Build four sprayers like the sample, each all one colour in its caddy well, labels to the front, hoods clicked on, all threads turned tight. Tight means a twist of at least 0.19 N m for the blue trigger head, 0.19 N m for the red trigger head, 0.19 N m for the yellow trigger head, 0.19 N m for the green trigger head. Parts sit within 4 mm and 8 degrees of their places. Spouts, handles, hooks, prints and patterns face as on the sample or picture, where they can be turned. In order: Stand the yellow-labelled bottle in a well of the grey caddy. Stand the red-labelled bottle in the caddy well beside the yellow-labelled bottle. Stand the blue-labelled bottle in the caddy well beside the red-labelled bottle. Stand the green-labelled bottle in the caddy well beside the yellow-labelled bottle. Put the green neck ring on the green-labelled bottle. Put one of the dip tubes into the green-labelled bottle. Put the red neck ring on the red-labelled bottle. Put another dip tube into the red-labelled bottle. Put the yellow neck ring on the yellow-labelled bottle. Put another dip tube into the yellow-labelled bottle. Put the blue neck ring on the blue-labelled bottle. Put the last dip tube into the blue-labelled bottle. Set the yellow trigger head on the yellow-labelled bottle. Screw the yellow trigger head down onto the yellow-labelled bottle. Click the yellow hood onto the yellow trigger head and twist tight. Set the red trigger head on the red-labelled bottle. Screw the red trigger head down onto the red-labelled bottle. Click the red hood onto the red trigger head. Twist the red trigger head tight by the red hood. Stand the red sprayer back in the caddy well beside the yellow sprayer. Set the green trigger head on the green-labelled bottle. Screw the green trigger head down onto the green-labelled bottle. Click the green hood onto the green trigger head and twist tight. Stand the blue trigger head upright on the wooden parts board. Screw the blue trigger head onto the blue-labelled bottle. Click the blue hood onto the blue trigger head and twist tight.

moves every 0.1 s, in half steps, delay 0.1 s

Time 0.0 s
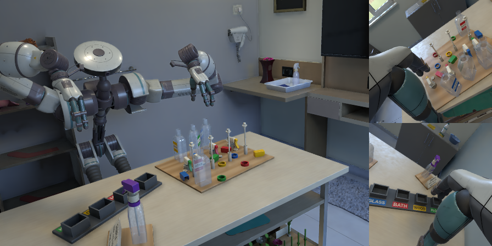C518 R387588560500600500551500414119t521486652i530630654m506630655e262527616 L507605660500600500450500586119t521514652i530370654m506370654e532609774

hold
B500503500
B500509500
B500518500
B500525500
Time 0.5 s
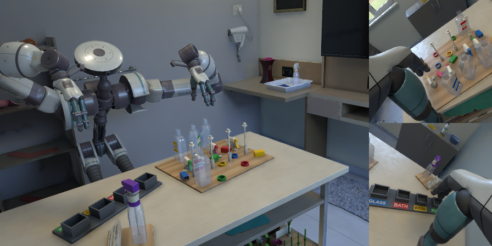C518 R388588561500600500551500414119t521486652i530630654m506630655e263527617 L509605661500600500450500586119t522514652i530370654m506370654e533609775

B500529500
B500529500
B500526500
B500519500
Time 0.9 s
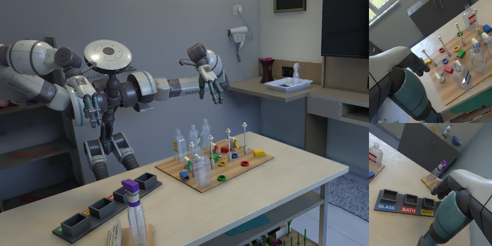C518 R400588567500600500551500414119t521486652i530630654m506630655e273527622 L520605667500600500450500586119t521514652i530370654m506370654e543609781

B500510500
B503505503
B510507510
B519515520
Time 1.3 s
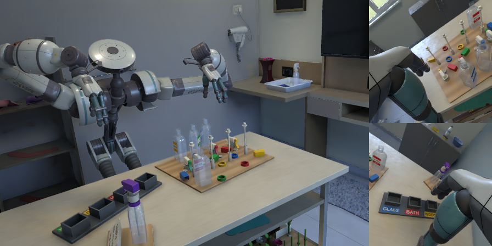C518 R404587569500600500552500415119t521486652i530630654m506630655e279527625 L524605670500600500449500586119t522514652i530370654m506370654e548609784

B528524528
B535531535
B538534539
B538534540
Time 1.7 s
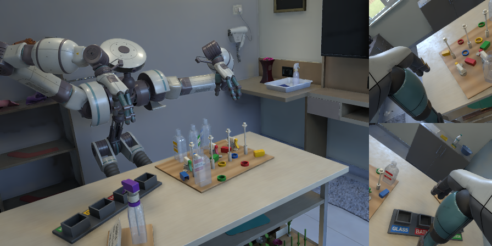C518 R434588567500600500559500419119t521486652i530630654m506630655e300527613 L545605678500600500442500581119t521514652i530370654m506370654e557609792

B536532537
B531527531
B524520524
B515512515
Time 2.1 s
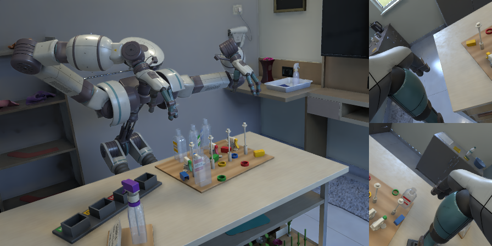C518 R470588568499600500567500426119t521486652i530630654m506630655e334527600 L569605690500600500434500575119t521514652i530370654m506370654e569609805

hold
hold
hold
hold
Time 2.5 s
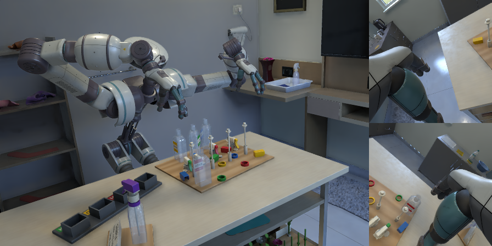C518 R475588569500600500568500427119t521486652i530630654m506630655e342527597 L572605692500600500433500574119t522514652i530370654m506370654e572609809

hold
hold
hold
hold
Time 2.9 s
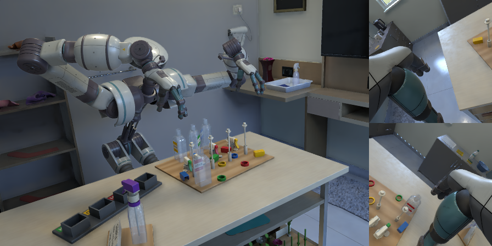C518 R476588569500600500568500427119t521486652i530630654m506630655e341527597 L572605692500600500433500574119t521514652i530370654m506370654e572609809

hold
hold
hold
R500496500 L500496500
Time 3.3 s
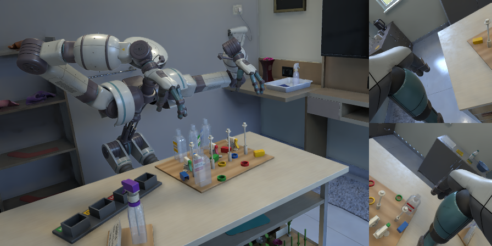C518 R476588569500600500568500427119t521486652i530630654m506630655e342527597 L572605692500600500433500574119t521514652i530370654m506370654e572609809

R498488500e500486504 L498488500e502496496
R498476502e500474506 L498476502e502488494
R500466502e500462508 L500466502e500478494
R500458502e500458508 L500460502e502476490
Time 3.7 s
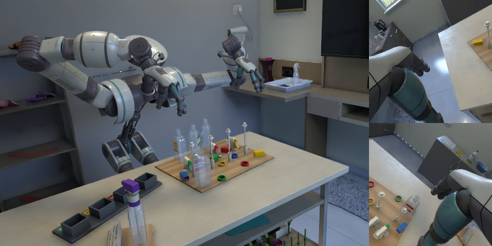C518 R475584569500600500568500427119t521486652i530630654m506630655e341524598 L572601692500600500433500574119t521514652i530370654m506370654e572608808

R500450500e500454510 L500452500e506474484
R500450500e500456510 L500450498e507474480
R500458500e500458506 L500458498e504474486
R500460500e498458506 L500458500e502470492
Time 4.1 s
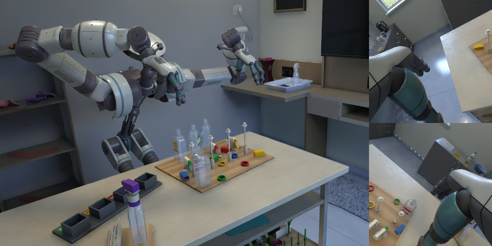C518 R475574569500600500568500427119t521486652i530630654m506630655e342515600 L572591692500600500433500574119t521514652i530370654m506370654e574602805

R500460500e498458506 L500460500e500468496
R500458500498500500500e498458506 L500458500e500468494
R500456500e498458506 L500458500e500468494
R500458500e498458506 L500458500498500498500e500466496
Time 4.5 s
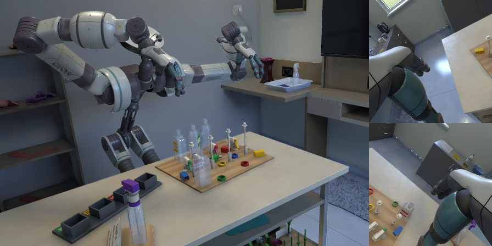C518 R475565569500600499568499427119t521486652i530630654m506630655e342507601 L572582692500600500433500574119t521514652i530370654m506370654e574596803

R500460500e498458506 L500460500e498466498
R500458500e498456506 L500458500e500464496
R500456500e498456506 L500458500e500462496
R500460500e498456506 L500460500e498462496
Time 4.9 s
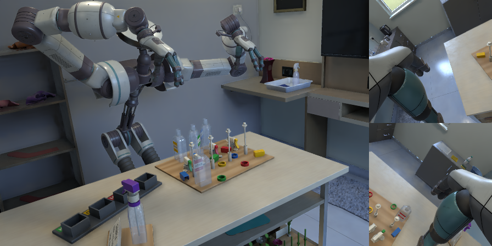C518 R475556569500600499568499427119t521486652i530630654m506630655e342498603 L572573692501600499433501574119t521514652i530370654m506370654e574589802

R500458500e498456506 L498458500e500462496
R500458500500500498500e498454506 L498458500e498460498
R500454500e498452508 L500454500e498456498
R498454500e500450508 L500454502e498456498
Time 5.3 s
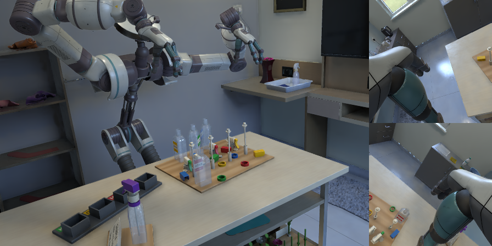C518 R475547569501600499568499427119t521486652i530630654m506630655e342488604 L572565692501600499433501574119t521514652i530370654m506370654e574581801

R498456500e502450508 L500456502e496458500
R500456500e502450508 L500456500e496456502
R500458500e502450506 L500458500e496456500
R500456500e502448506 L500456500e494456500
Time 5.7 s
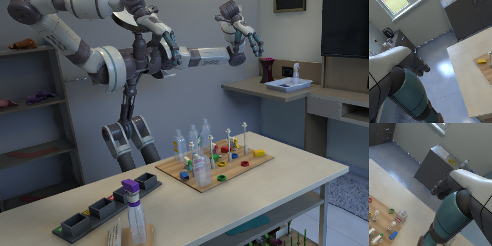C518 R475538569501600499568499427119t521486652i530630654m506630655e342478606 L572555692501600499433501574119t521514652i530370654m506370654e573571801

R500456500e502446508 L500456498e494454502
R500462500e504446508 L500462498e492456506
R500476498500500502500e506448506 L500474500e488458512
R502486498e508462502 L502484500502500500500e490470510
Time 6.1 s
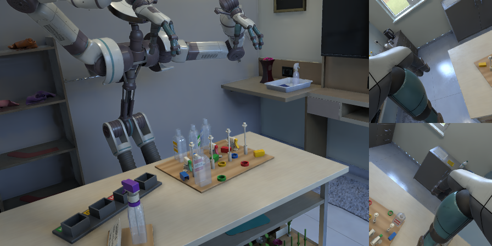C518 R475529569501600499568499427119t521486652i530630654m506630655e342467607 L572547692501600499433501574119t521514652i530370654m506370654e572562801

R504498498e506482498 L502496498502500502500
R504506496502500500500e504498496 L502506496
Re500502498
hold
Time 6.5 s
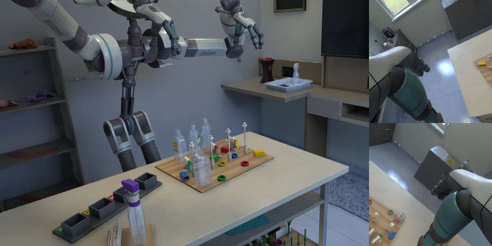C518 R476530569500600500568500427119t521486652i530630654m506630655e344461607 L572547692499600501433499574119t521514652i530370654m506370654e570559803

hold
hold
R498496502
R496498498
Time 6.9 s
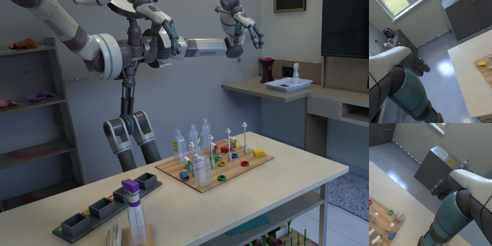C518 R476529569500600500568500427119t521486652i530630654m506630655e344462607 L572546692500600500433500574119t521514652i530370654m506370654e570558803

R490498492500502500500 L500498500
R484498488500504498500
R476496483502506498500e480504507
R471496479502508498500e476506507
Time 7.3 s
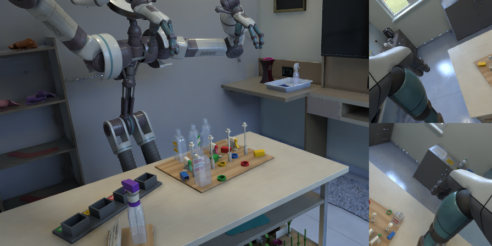C518 R473529567501600500567500426119t521486652i530630654m506630655e342462607 L572546692500600500433500574119t521514652i530370654m506370654e570558803

R465496475502508496500e470508509
R459498471502510496500e464512509
R451500469504510496500e462514509
R447502467504512496500e458518509
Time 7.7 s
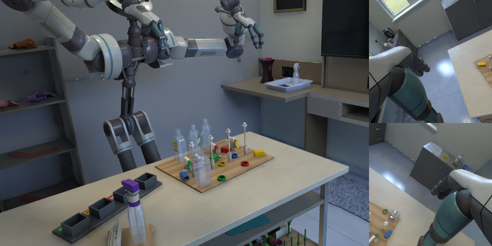C518 R466528561503600502562500421119t521486652i530630654m506630655e336464608 L572546692500600500433500574119t521514652i530370654m506370654e570559803

R443500465504514494500e454520511
R437506462506514494500e452524509
R435508462506514494500e450528511
R433514462506514494500e448532511
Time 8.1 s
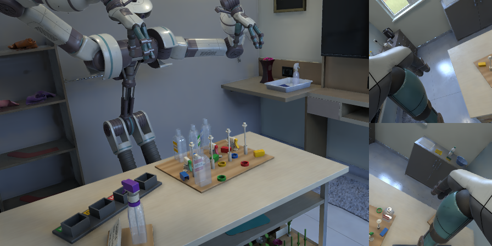C518 R453529554509599506554501416119t521486652i530630654m506630655e326469610 L572546692500600500433500574119t521514652i530370654m506370654e570558803

R431522464508514492500e448538509
R429520464510514492500e446540511
R429530468510514492500e448544509
R431536470512514492500e448550507
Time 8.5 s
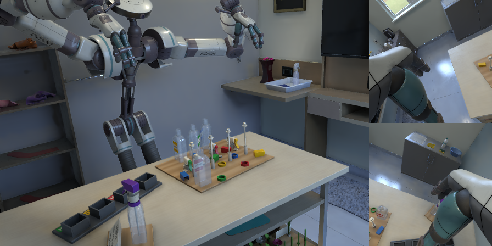C518 R439533546515598512545503411119t521486652i530630654m506630655e315477612 L572546692500600500433500574119t521514652i530370654m506370654e570558803

R435540474512514490500e450552507
R441548476514514490500e454558503
R446554481516512490500e458562501
R454558483516510490500e462566497
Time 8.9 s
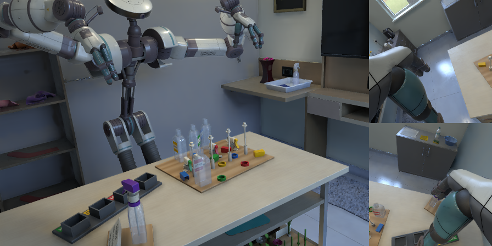C518 R426542541525595519536509407119t521486652i530630654m506630655e304489613 L572546692500600500433500574119t521514652i530370654m506370654e570558803

R462562489516508490500e464568495
R470566493516508490500e470570493
R478568497516504490500e476572489
R490564500514498492500e482576486
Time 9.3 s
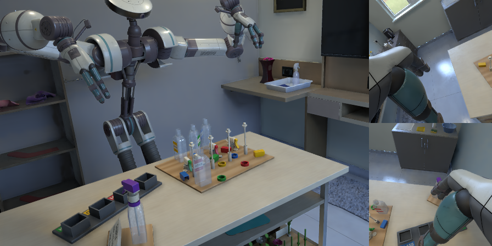C518 R419556539533590529532518407119t521486652i530630654m506630655e296504612 L572546692500600500433500574119t521514652i530370654m506370654e570558803

R500546500506490494500e488576482
R508538500498484500500e497584474
R516524498492478502500e505580470
R524522501490476502500e513580466
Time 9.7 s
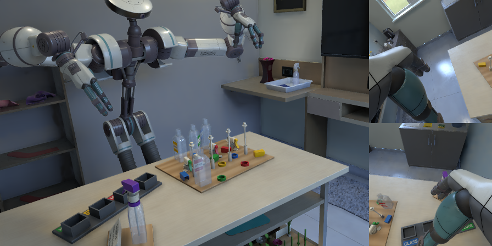C518 R419565539534588534540519410119t521486652i530630654m506630655e293521608 L572546692500600500433500574119t521514652i530370654m506370654e570558803

R530520503490474502500e521574465
R536516505490474502500e523572465
R542518505490474502500
R548508503488474502500
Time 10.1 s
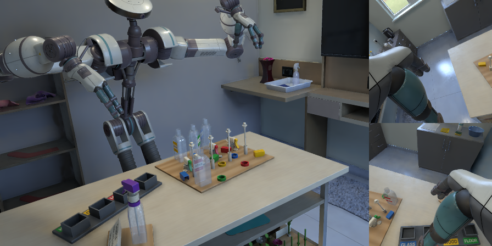C518 R425569540527590533556514418119t521486652i530630654m506630655e297536601 L572546692500600500433500574119t521514652i530370654m506370654e570559803

R550510505488472504500
R552504507488472504500e547544459
R554500509486474502500
R558494511484474502500
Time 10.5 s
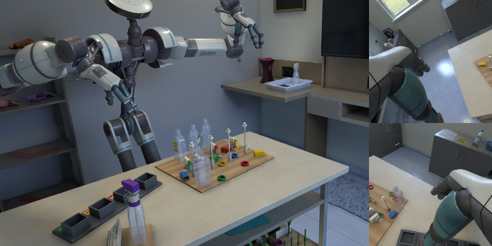C518 R434571541519594530570508429119t521486652i530630654m506630655e306548593 L572546692500600500433500574119t521514652i530370654m506370654e570558803

R560496514486474504500e555530461
R556490511486476504500e555520463
R554486511486476504500e551514467
R552490513486478506500e555512467
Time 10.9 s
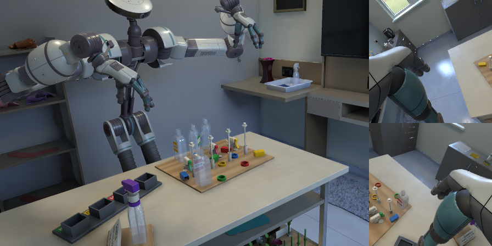C518 R446569543512597522582503443119t521486652i530630654m506630655e316553585 L572546692500600500433500574119t521514652i530370654m506370654e570558803

R550484511486478504500e551506471
R546484511486480504500e547504475
R542484513486482504500e545502477
R540482513488484504500e543498479
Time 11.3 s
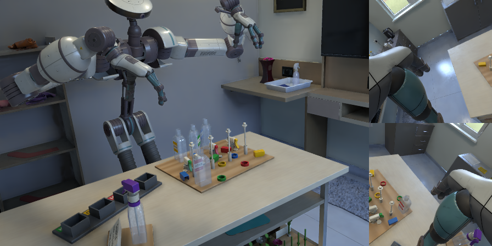C518 R456566545506599513590501456119t521486652i530630654m506630655e327555579 L572546692500600500433500574119t522514652i530370654m506370654e570558803

R538484511488484504500e540496481
R532482511490486504500e536494483
R528488511492488504500e528496487
R524488509492490502500e526496489
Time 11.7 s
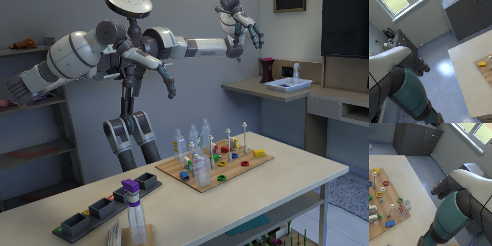C518 R463563547502600506594500466119t521486652i530630654m506630655e336555575 L572546692500600500433500574119t521514652i530370654m506370654e570558803

R520486507492492502500e522494491
R514492504494494502500e518496492
R512494504496496500500e510498496
R508496502498498500500
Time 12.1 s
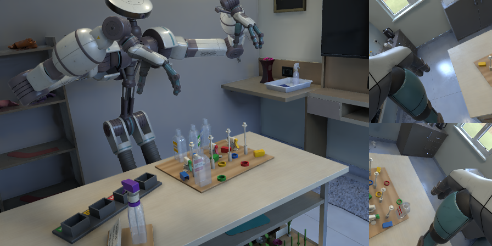C518 R467561548500600501596500472119t521486652i530630654m506630655e341554573 L572546692500600500433500574119t521514652i530370654m506370654e570559803

hold
hold
hold
R500498500
hold
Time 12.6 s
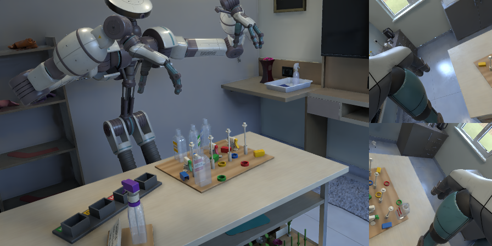C518 R468561548500600500596500472119t521486652i530630654m506630655e342554573 L572546692500600500433500574119t521514652i530370654m506370654e570558803

hold
hold
Re492482502
Re484468504
Re484462504
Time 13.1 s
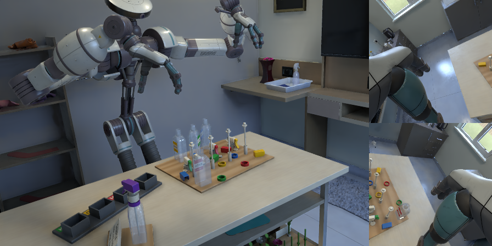C518 R468561548500600500596500472119t521486652i530630654m506630655e341552573 L572546692500600500433500574119t521514652i530370654m506370654e570558803

Re486466504
Re484468506
Re486468506
R500500500500498500500e492470504
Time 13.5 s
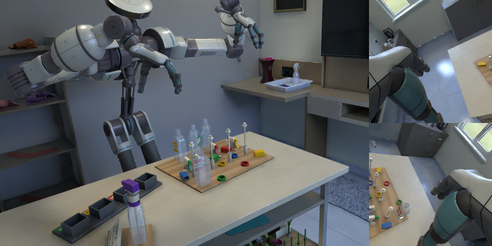C518 R468561548500600500596500472119t521486652i530630654m506630655e338545574 L572546692500600500433500574119t521514652i530370654m506370654e570558803

Re492472504
Re488472506
Re490468506
Re490472506
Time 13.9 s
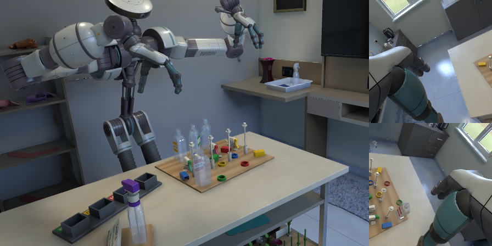C518 R468561548500600500596500473119t521486652i530630654m506630655e336539574 L572546692500600500433500574119t521514652i530370654m506370654e570558803

Re492470506
Re494470506
Re494470506
Re494472506
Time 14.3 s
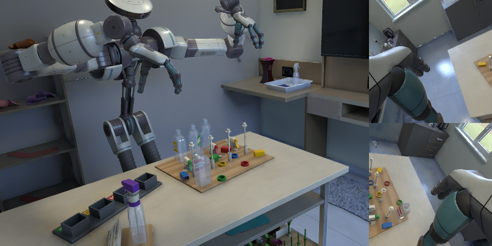C518 R468561548500600500596500473119t521486652i530630654m506630655e335532576 L572546692500600500433500574119t521514652i530370654m506370654e570559803

Re494472506
R500498500e496470506
Re494470506
R498500500e494472506
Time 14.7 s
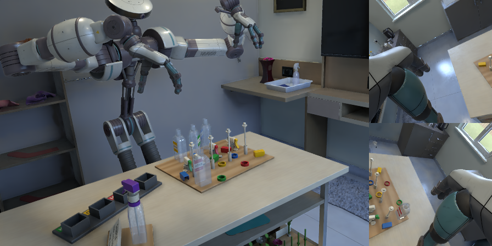C518 R468561548500600500596500473119t521486652i530630654m506630655e334526577 L572546692500600500433500574119t521514652i530370654m506370654e570559802

R498500500e496470508 Le500502498
Re498470508
Re498472508
R500496498498500500500e496468510
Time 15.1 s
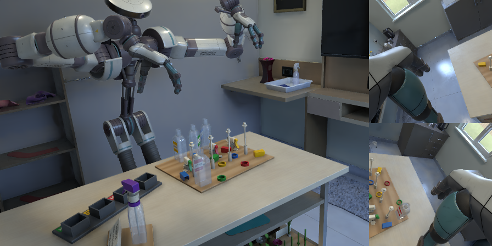C518 R467561548500600501596500473119t521486652i530630654m506630655e333520578 L572546692500600500433499574119t522514652i530370654m506370654e570559802

Re498466510
Re500464510
R500498502e502464510
Re502466510
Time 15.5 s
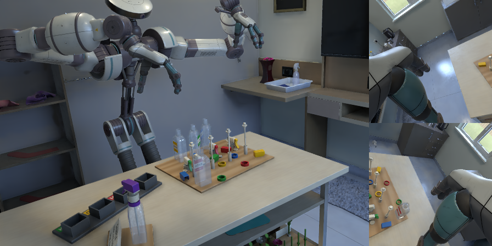C518 R468561548500600500596500473119t521486652i530630654m506630655e332513580 L572546692500600500433500574119t521514652i530370654m506370654e570559802

R500502500
hold
hold
hold
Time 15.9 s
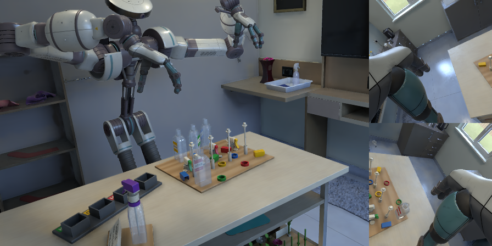C518 R468561548500600500596500473119t521486652i530630654m506630655e333509582 L572546692500600500433500574119t521514652i530370654m506370654e570559802

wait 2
R500500500
Ri502500500m501500500
Ri503500500m502500500
Ri503500500m503500500
hold
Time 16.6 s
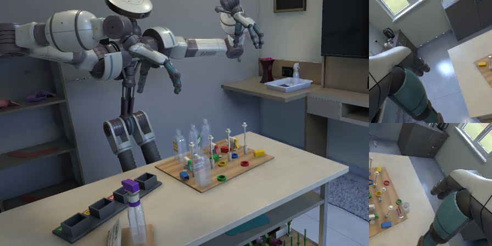C518 R468561548500600500596500473119t521486652i532629654m507630655e333509582 L572546692500600500433500574119t521514652i530370654m506370654e570559802

hold
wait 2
R504514516500494500500t500501500i500496501m500499500e498514496
R507530536500484500500t500504501i500493501m500495500e496536490
R511550554500474500500t500507501i500490500m500492500e498550486
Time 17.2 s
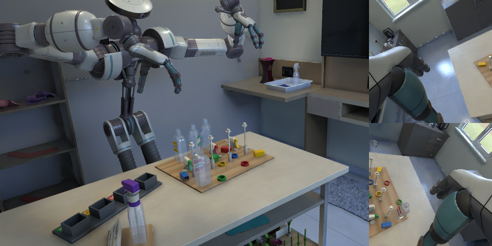C518 R468561549500600500597500474119t521487652i533628654m509630654e333510581 L572546692500600500433500574119t521514652i530370654m506370654e570559802

R512562566500466500500t500510501i500490500m500490500e498544488
R514574580502462500500t500511500i500490500m500490500
R516574588502458498500t500510500i500490500m500489500
R516580592502456498500t500510500i500490500m500489500
